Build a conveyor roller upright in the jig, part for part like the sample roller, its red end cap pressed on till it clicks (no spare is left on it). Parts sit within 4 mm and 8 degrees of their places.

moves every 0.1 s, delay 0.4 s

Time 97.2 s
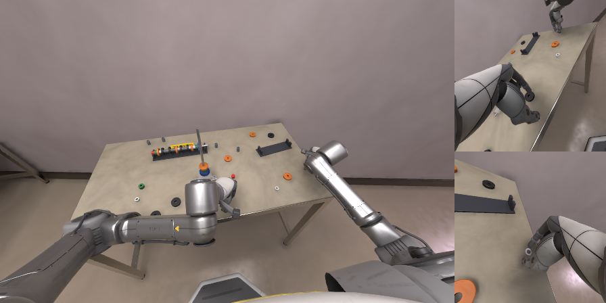C546 R601656378492600504543500590012t515531634i516572636m507547580r489544571e618624269 L504638319508600497463500407032t513482634i516416636m507453580r489457572e407618285

Rt501504500i501493499
Rt500501500i500496499
Rt500506498i501491497m500500498r500500499
Rt501513496i502485495m500500496r500500497
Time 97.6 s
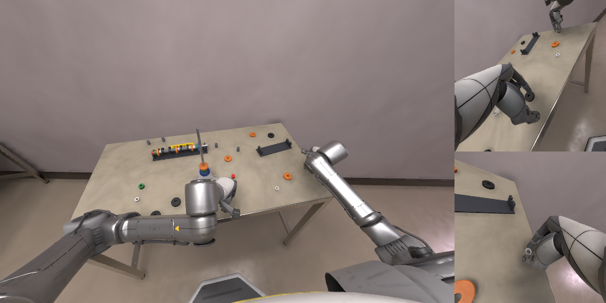C546 R601656378492600504543500590005t516536634i517568636m507547580r489544571e618624269 L504638319508600497463500407032t513482634i516416636m507453580r489457572e407618285

Rt502517494i503482494
R499499499t502517494m500500496r500500497
R499493499t502517494m500500497r500500497
R499486498t501516495m500500497r500500497
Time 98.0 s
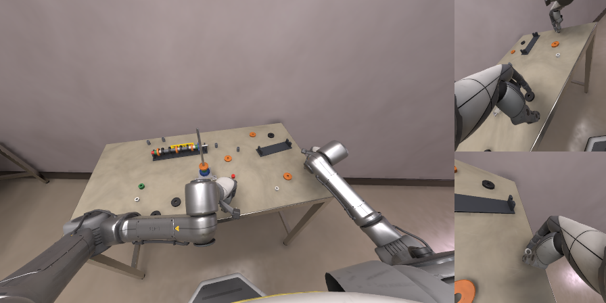C546 R601656378492600504543500590004t516536634i517565636m507547580r489544571e618624269 L504638319508600497463500407032t513482634i516416636m507453580r489457572e407618285

R494475497500498500500t501516495m500500497r500500497e508491506
R486468496500494500500t501516495m500500497r500501497
R471468496500489500500t501516494m500500497r500501497
R458470496500486500500t501516494m500500497r500501497
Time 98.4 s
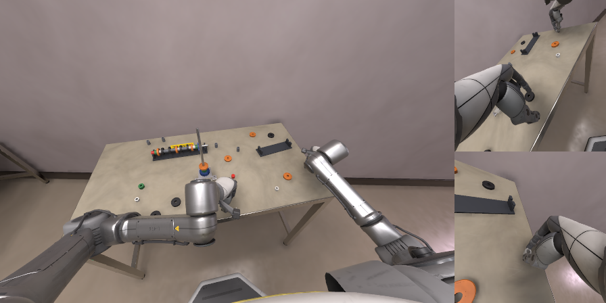C546 R601655378492600504543500590002t516538634i517565636m507547575r489544567e618623269 L504638319508600497463500407032t513482634i516416636m507453580r489457572e407618284

R453472496500484500500t501516494m500500497
R451472496499483500500t501516495m500501497r500501498
R452473495499483500500t501516495
R452473495500483501500t501516495r500501499
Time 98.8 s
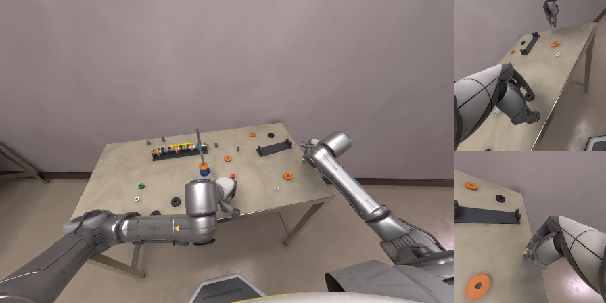C546 R592643377492600503532499595002t516537634i517564636m507547571r489545563e621620272 L504638319508600497463500407032t513482634i516416636m507453580r489457572e407618285

R451472495500483501500t501516495
R451472496500484500500t501516495
R451473496499484500500t501516495
R451473495499483501500t501517495
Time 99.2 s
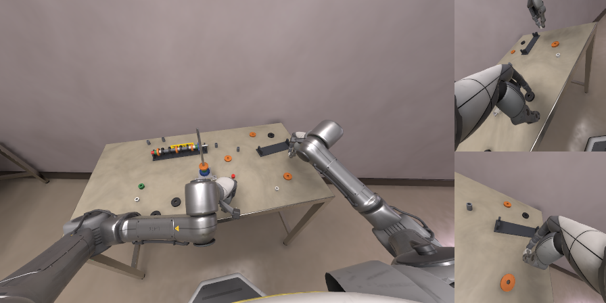C546 R571631375492600501508500600003t516537634i517564636m507548568r489546561e620617281 L504638319508600497463500407032t513482634i516416636m507453580r489457572e407618284

R451472495500483501500t501517494
R451472495500483501500t501517494
R451472495500483501500t501516494
R451472496500483501500t501516494
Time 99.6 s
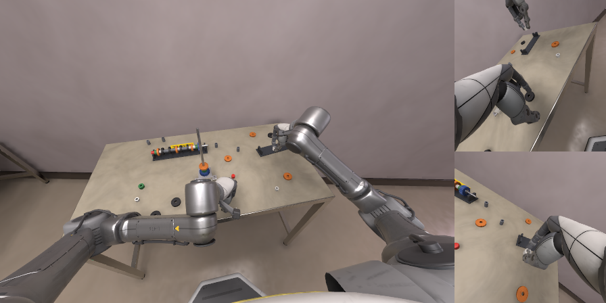C546 R551620373493600499484500599003t516537634i517564636m507548568r489546560e615614293 L504638319508600497463500407032t513482634i516416636m507453580r489457572e408618284

R451472496500484501500t501516494
R451472495500484501500t501516495
R451472495500483501500t501516495
R451473495500483500500t501516495
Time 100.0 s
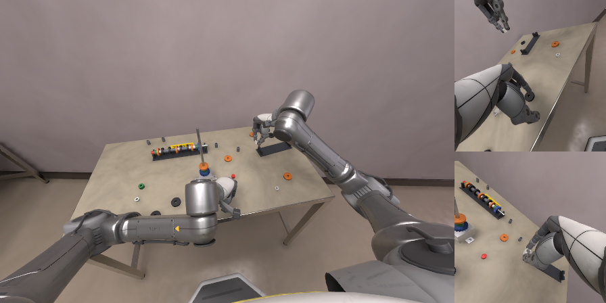C546 R530608371493600497459500591003t516537634i517564636m507548568r489546560e606609307 L504638319508600497463500407032t513482634i516416636m507453580r489457572e408618284

R451473495500484500500t501516495
R452473495500484501500t501516494
R453473495500484501500t501516494
R455473494500485501500t501516494
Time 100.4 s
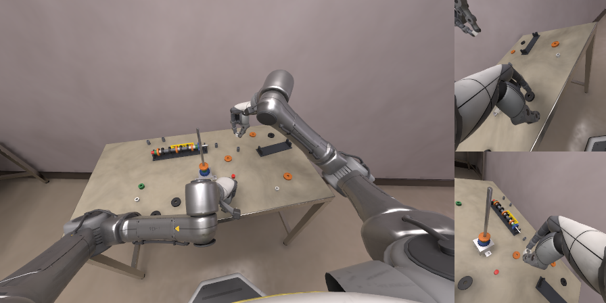C546 R509597370494600495438500578003t516537634i517564636m507548568r489546560e593601321 L504638319508600497463500407032t513482634i516416636m507453580r489457572e408618284

R466477492500490501500t501516495
R478482490500494501500t501516495
R488487490t501516495
R494491492t502516495
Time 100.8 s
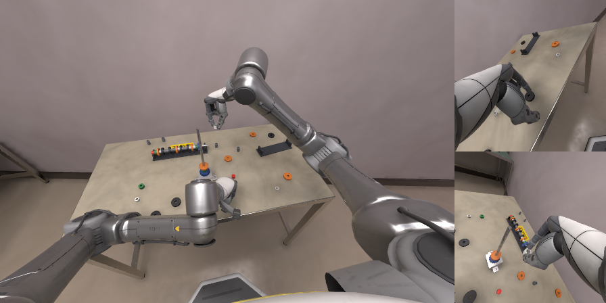C546 R488586368496600493421501561003t516537634i517564636m507548568r489546560e577591332 L504638318508600497463500407032t513482634i516416636m507453580r489457572e408618284

R498496495t502516495
R499498498t502516495
Rt502516495
Rt502516495
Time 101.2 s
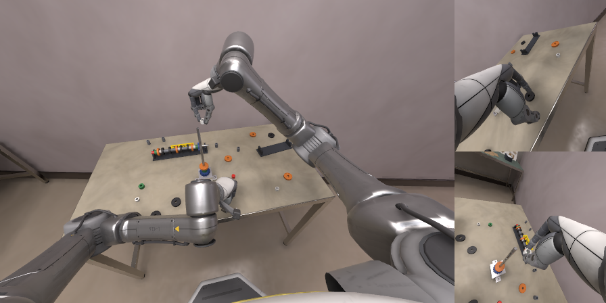C546 R480579365496600493416500555003t516537634i517564636m507548568r489546560e569585336 L504638318508600497463500407032t513482634i516416636m507453580r489457572e408618284

Rt502516494
Rt502516494
Rt502516494
Rt502516495
R501500498t502516495
Rt502516495
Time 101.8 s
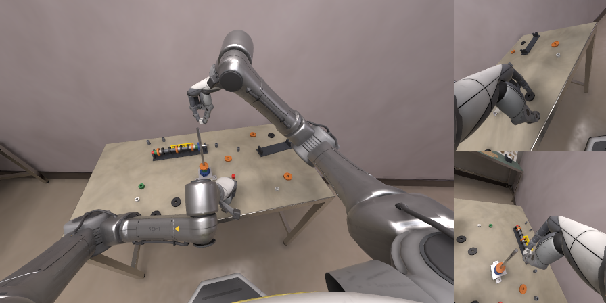C546 R479578364495600493416500555003t516537634i517564636m507548568r489546560e568585337 L504638318508600497463500407032t513482634i516416636m507453580r489457572e408618284

Rt502516495
Rt502516495
R500499499t502516495
Rt502516495
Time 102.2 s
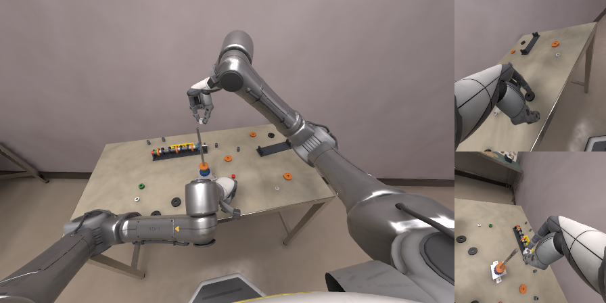C546 R479578364495600493416500555003t516537634i517564636m507548568r489546560e568585336 L504638318508600497463500407032t513482634i516416636m507453580r489457572e408618284

R498499496501500501500t502516495
R496499491501500502500t502516494
R494500488501500502500t502516494
R493500487502500502500t502516494
R494500489502500502500t502516495
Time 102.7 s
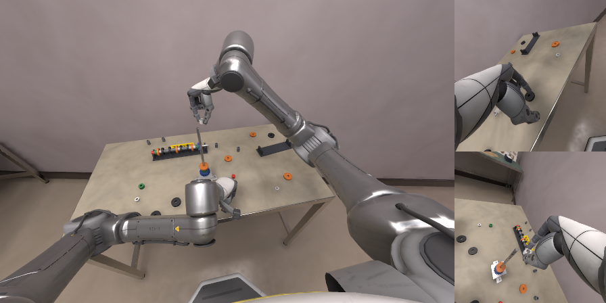C546 R480578363495600493416500555003t516537634i517564636m507548568r489546560e568585336 L504638318508600497463500407032t513482634i516416636m507453580r489457572e408618284

R497502495t502516495
R499504498t502516495
R500507499t502516495
R501511499498500501500t502516495
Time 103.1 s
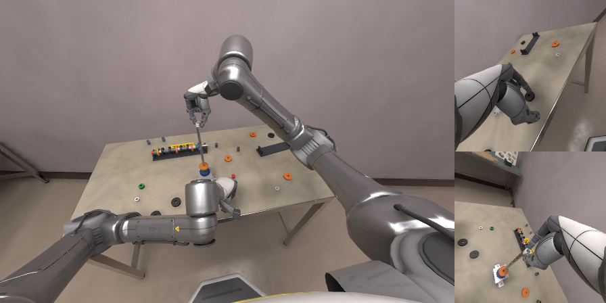C546 R477579360492600495416496555003t516537634i517564636m507548568r489546560e567587336 L504638318508600497463500407032t513482634i516416636m507453580r489457572e408618284

R501516500495500503500t502516495
R501521501492499506500t502516495
R502526501488499508500t502516495
R502529502486499509500t502516494
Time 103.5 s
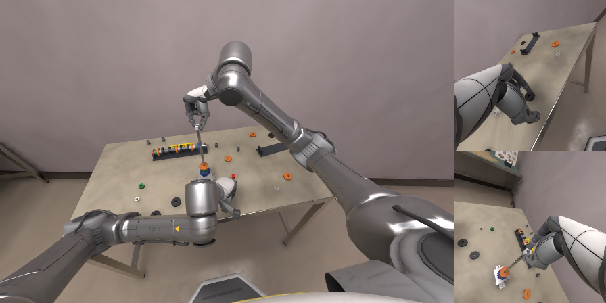C546 R476581358491600495416495555003t516537634i517564636m507548568r489546560e567589335 L504638318508600497463500407032t513482634i516416636m507453580r489457572e408618284

R502530502486500509500t502517494
R501534501489500508500t502517494e503529480
R501540500494500505500t502516495e503528479
R500545499t502516495e503525479
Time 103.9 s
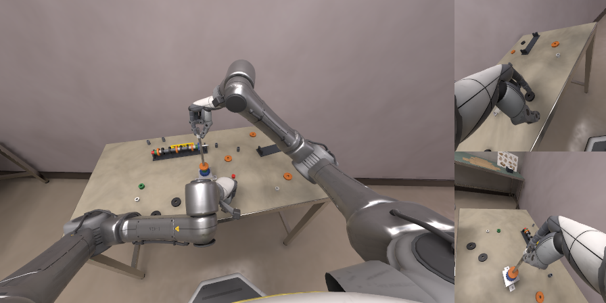C546 R476591359482596480416496554003t516537634i517564636m507548568r489546560e570598330 L504638319508600497463500407032t513482634i516416636m507453580r489457572e408618284

R500547499t502516495
R500545499t502516495
R500541499500500500500t502516494
R500530499t501508497i501491497
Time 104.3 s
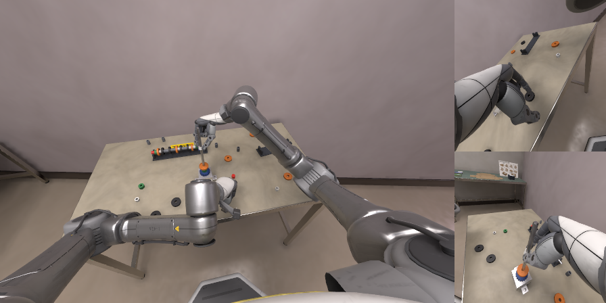C546 R477608359474591467416495555003t516537634i517564636m507548568r489546560e572610321 L504638318508600497463500407032t513482634i516416636m507453580r489457572e408618284

R500517499t500501500i500501500
R500507499t500499500
Ri500501500
Rt500499500
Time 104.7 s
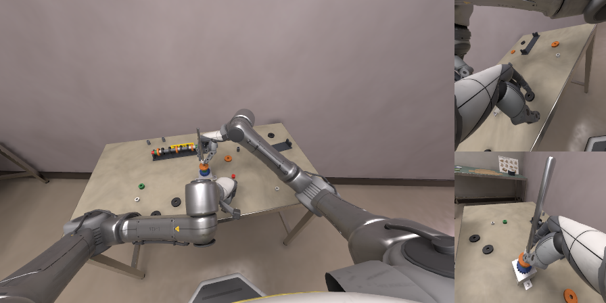C546 R477627359474591467416496554003t516537634i517564636m507548568r489546560e574618313 L504638319508600497463500407032t513482634i516416636m507453580r489457572e408618284

Rt500499500i500501500
Rt499495500i499505500m500500501r500500501
Rt499493500i499506500m500500502r500498505
Rt499495500i499504499m500499507r500499506
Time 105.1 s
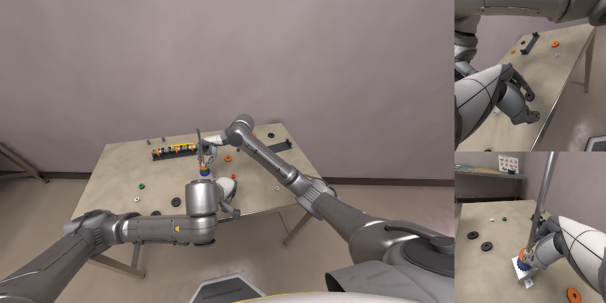C546 R477630359473591467416495555006t516535634i517567636m507548568r489546560e574620311 L504638319508600497463500407032t513482634i516416636m507453580r489457572e408618284

Rt500498500m500499505r500499506
Rm500497505r500499506
R501498501m500498504 L499503506
R504496505m500499504r500499503 L497508516
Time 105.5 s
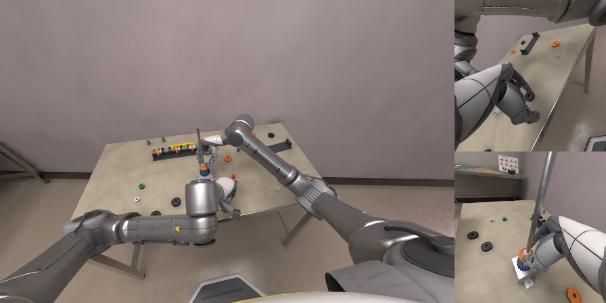C546 R477630359473591467416495555013t515530634i517571636m507548569r489545563e574620311 L504638319508600497463500407032t513482634i516416636m507453580r489457572e408618284

R509493513 L494513527
R514490522t500499500i500501500r500500501 L492518537
R516486528501503499500m499501502 L493518536
R514481531502506498500 L494513527e495494504
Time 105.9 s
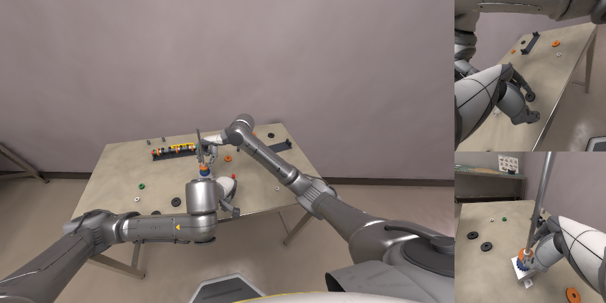C546 R477630359473591467416495555013t515529634i516572635m507545576r489544570e574620312 L504639320508600497463500407032t513482634i516416636m507453580r489457572e408618284

R510479530502510496500 L496506515501501499500
R506479530503513494500m500501501 L498502505
R504492531504515493500m500501501
R504510531505516492500
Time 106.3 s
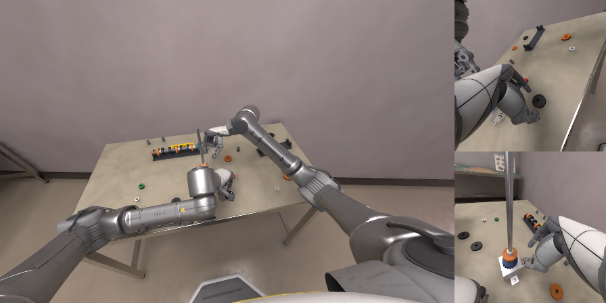C546 R483625370473591469418496557015t515529634i516573635m507546579r489544571e576615316 L501647335508600496463499407032t513482634i516416636m507453580r489457572e405616285

R503524531505516492500
R503530531505516493500
R503532530505516493500
R503532530505515493500
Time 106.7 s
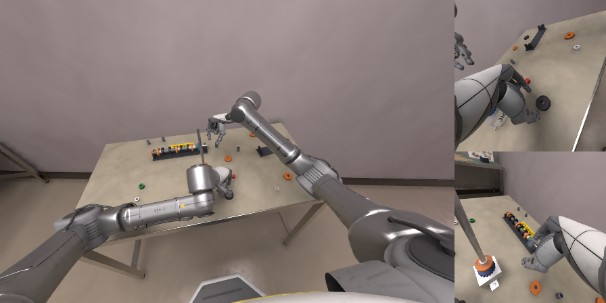C546 R486620385476594477430500572015t515528634i516574635m507547580r489544571e575608322 L500648338508600497462500407032t513482634i516416636m507453580r489457572e404615286

R503532531505515493500 L500499499
R503533530505516493500
R502528525505514493500
R501520518504510495500
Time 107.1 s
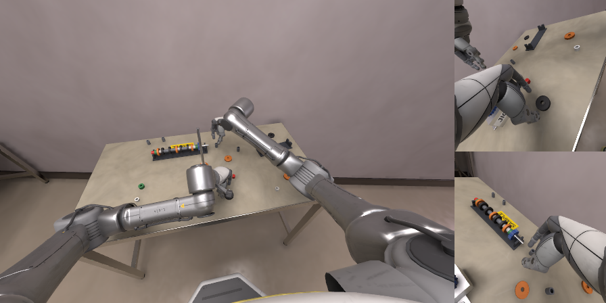C546 R488633399482598487449502586015t515528634i516574635m507547580r489544571e569609322 L500648338508600497462500407032t513482634i516416636m507453580r489457572e404615286

R501511510503506497500
R500505503
hold
hold
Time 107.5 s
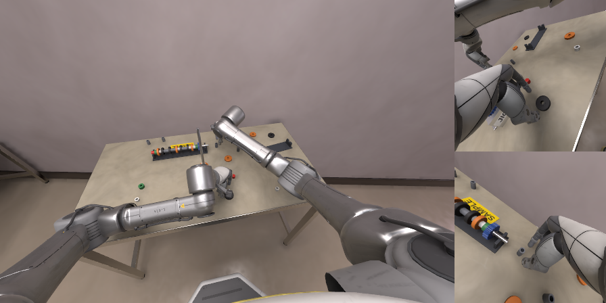C546 R489646412490599495468501595015t515528634i516574635m507547580r489544571e560609323 L500648338508600497462500407032t513482634i516416636m507453580r489457572e404615285

R500499498 L503505498
L505511497
L507515496
L507516497t500498500i500502500
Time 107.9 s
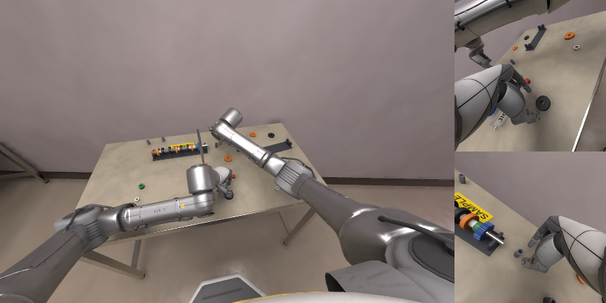C546 R490648414492600497472500596015t515528634i516574635m507547580r489544571e557609323 L500648338508600497462500407032t513482634i516416636m507453580r489457572e404615286

L505513497t501495500i500506500
L502508498t501492500i500509500
Lt502490500i500511500
Lt502490500i500511500
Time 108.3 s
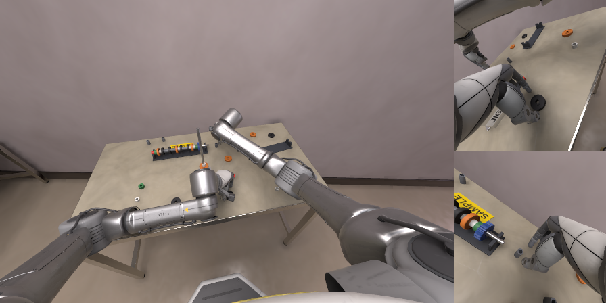C546 R489648414492600497472500596015t515528634i516574635m507547580r489544571e557610323 L502653337508600497462500407032t513482634i516416636m507453580r489457572e406617284

Lt500499500i500507500
Lt500498499i501507498m500500499r500500499
Lt500493498i502511497m500500497r500500497
Lt501489497i502512496m500500496
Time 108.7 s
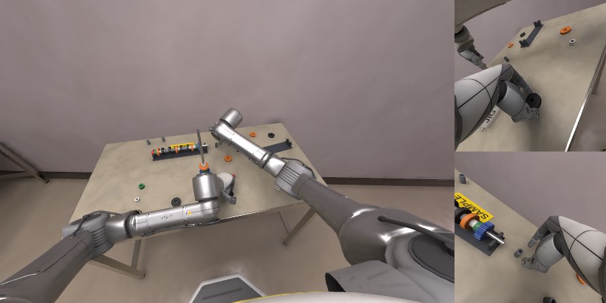C546 R490648414492600498472500596015t515528634i516574635m507547580r489544571e557610323 L504656337508600497462501407021t514475634i516422636m507453580r489457572e408619283

Lt501488497i501510497r500500497
L499494499t501487497i501512497m500500497r500500497
L498486499t501488498m500500497r500500497
L492476496t501488498i501512498m500500497r500500497
